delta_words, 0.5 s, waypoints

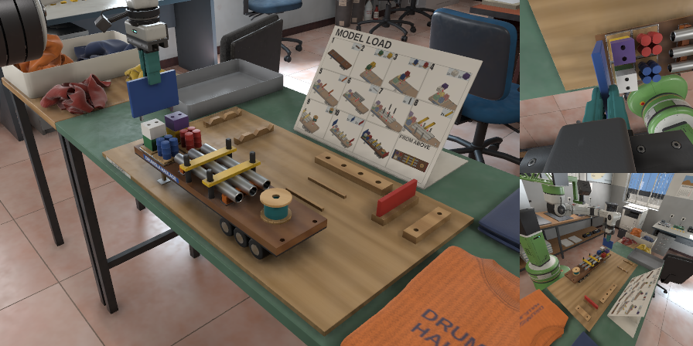R -249 376 1055, 0 100 0, 65 0 -76, 9. Base. Camera 606, -1 51 86, 100 2 0

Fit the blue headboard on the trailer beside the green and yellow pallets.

R left 3 down 52 away 3 tipaway 0 close 9 B500500500
